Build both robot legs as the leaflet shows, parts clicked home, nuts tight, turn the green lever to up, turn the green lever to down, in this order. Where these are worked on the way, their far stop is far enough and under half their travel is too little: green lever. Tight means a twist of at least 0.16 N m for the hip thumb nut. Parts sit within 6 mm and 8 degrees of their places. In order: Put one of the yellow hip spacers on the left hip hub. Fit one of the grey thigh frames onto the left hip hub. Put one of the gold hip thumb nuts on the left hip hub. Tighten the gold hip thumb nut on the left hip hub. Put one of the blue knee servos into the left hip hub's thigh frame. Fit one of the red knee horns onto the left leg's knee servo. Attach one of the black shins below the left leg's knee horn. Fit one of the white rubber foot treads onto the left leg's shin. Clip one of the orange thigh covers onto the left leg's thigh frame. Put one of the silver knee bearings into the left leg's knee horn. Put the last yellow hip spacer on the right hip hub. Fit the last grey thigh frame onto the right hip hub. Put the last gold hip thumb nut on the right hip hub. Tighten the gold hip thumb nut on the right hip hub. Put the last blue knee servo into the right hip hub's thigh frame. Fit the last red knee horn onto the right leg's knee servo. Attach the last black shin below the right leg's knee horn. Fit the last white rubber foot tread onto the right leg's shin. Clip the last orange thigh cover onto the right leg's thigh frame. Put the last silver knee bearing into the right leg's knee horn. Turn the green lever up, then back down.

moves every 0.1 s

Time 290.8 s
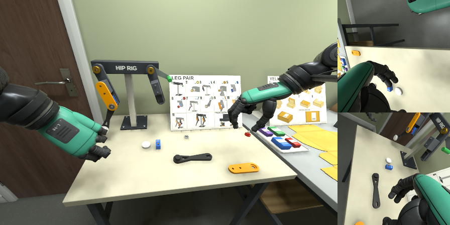C529 R560553331499600500408499538035t515522624i524572625m507572625r490540566l479539560e615556269 L450563319489570570419453534052t515487625i524420626m506419625r490460566l479461559e377525238

B500481500
B500492500
hold
hold
hold
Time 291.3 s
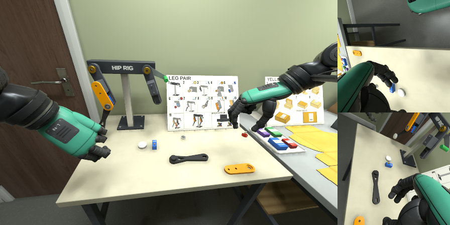C529 R560553331500600500408500538035t515522624i524572625m507572625r490540566l479539560e618556269 L450563319489570570419453534052t515487625i524420626m506419625r490460566l479461559e380525239

hold
L507499503t500497500i500504500m500503500
L513500508499499499500t500495500i500505500m500505500
L523504521496497497500t500495500i500505500
L532509532491494493500t500495500i500505500m500505500
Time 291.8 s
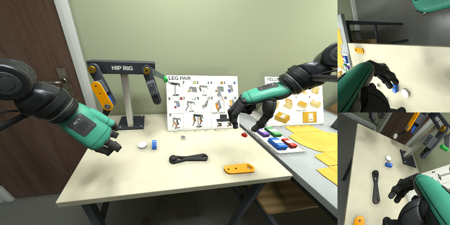C529 R560553331500600500408500538035t515522624i524572625m507572625r490540566l479539560e618556270 L458564326489574567416457534043t515482625i524425626m506424625r490460566l479461559e383523246

L537514540485489489500t500499500i500501500m500500501e530495548
L537516543481485486500t501493499i499504499m500503499e536499549
L536518544479483486500t500498500i500501500m500502500e541505548
L535520543478481487500t500494499i500504499m500504499
L533523541477480488500t500501500i500499500m500501500
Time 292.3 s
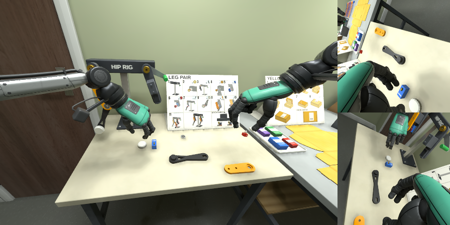C529 R560552331500600500408500538035t515522624i524572625m507572625r490540566l479539560e618556269 L477575347494595530402489515033t515477624i524429625m506428625r490460566l479461559e404523272

L530525539478480490500t500501500i500499500
L524525531480481493500
L518523523484484495500
L510519514490490497500
L504514506496496499500
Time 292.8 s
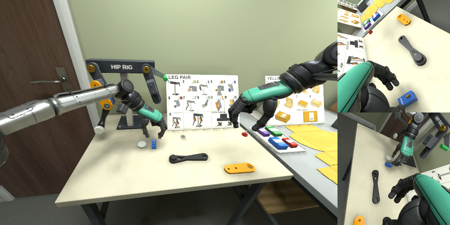C529 R560552331500600500408500538035t515522624i524572625m507572625r490540566l479539560e618556269 L487587359500600499400500490035t515478624i524428625m506428625r490460566l479461559e427535285

L501507502
hold
hold
hold
hold
L500499499e500496499
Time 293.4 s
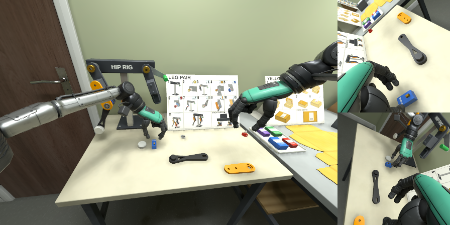C529 R560552331500600500408500538035t515522624i524572625m507572625r490540566l479539560e618556269 L488589359500600500400500490035t515478624i524428625m506428625r490460566l479461559e428536286

L501497498
hold
L500499498
hold
hold
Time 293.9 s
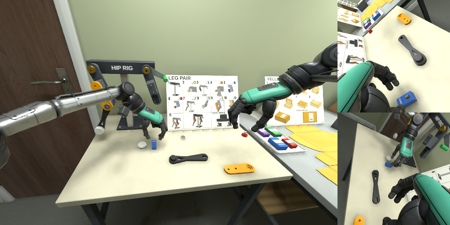C529 R560553331500600500408500538035t515522624i524572625m507572625r490540566l479539560e618556269 L488588359500600500401500490035t515478624i524428625m506428625r490460566l479461559e427535285

hold
L499508500500499500500
L499518501
L499522501
L500519500
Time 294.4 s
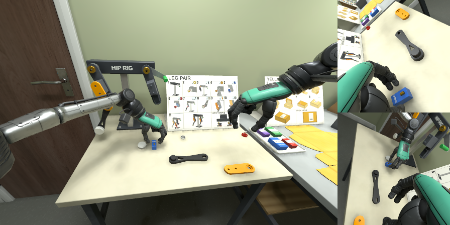C529 R560553331500600500408500538035t515522624i524572625m507572625r490540566l479539560e618556269 L487596359500600500401500489035t515478624i524428625m506428625r490460566l479461559e427538286

L500512500
hold
hold
hold
Lt500495500i500505500m500504500
hold
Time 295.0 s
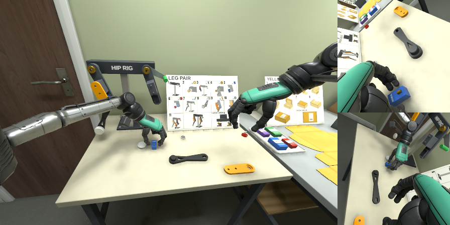C529 R560553331500600500408500538035t515522624i524572625m507572625r490540566l479539560e618556269 L487598359500600500401500489031t515476624i524430625m506430625r490460566l479461559e427540286

Li500505500m500504500
Lt500496500i500505500m500504500
Lt500496500i500505500m500504500
Lt500496500i500505500m500504500
Lt500496500i500505500m500504500
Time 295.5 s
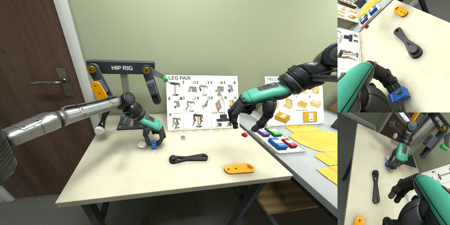C529 R560553331500600500408500538035t515522624i524572625m507572625r490540566l479539560e618556269 L487598359500600500401500489019t515470624i524437626m506436625r490460566l479461559e427540286

Lt500496500i500503500m500504500
Lt500501500i500499500m500502501
Lt501491497i499505498m500503498
Lt502482494i498509497m500507497r500500497l500500498
Lt502475491i498513496m499510495l501500497
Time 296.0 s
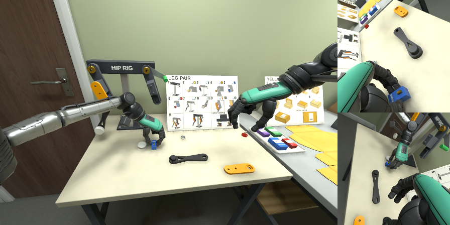C529 R560553331500600500408500538035t515522624i524572625m507572625r490540566l479539560e618556269 L487598359500600500401500489015t515468624i524438625m507438625r490460564l478461558e427540286

Lr500500497
Lr500500497l501499498
Ll500500498
Lr500500497l500500498
hold
L500496499501499500500r500499497l500499498
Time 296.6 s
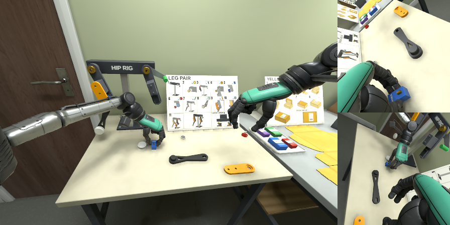C529 R560553331500600500408500538035t515522624i524572625m507572625r490540566l479539560e618556269 L487598359500600500401500489015t515468624i524439625m506438625r490460559l479460554e427540286

L500490498503499500500
L501481497510498501500e480481492
L501474495519496503500r499499498l500499498e468469485
L502470492526495503500
L503469491530494502500
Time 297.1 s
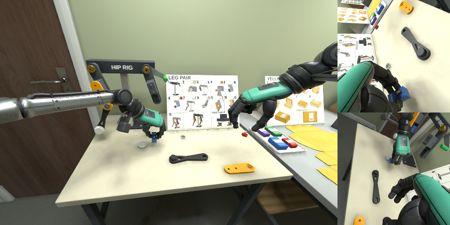C529 R560552331500600500408500538035t515522624i524572625m507572625r490540566l479539560e618556269 L488585358495595531402501482015t515468624i524439625m506438625r490458556l478458551e415528280

L503471492527495501500
L503480493520497501500e494464483
L503486496516498501500
L502487497514498500500e503474489
L502488496514498500500e495493493
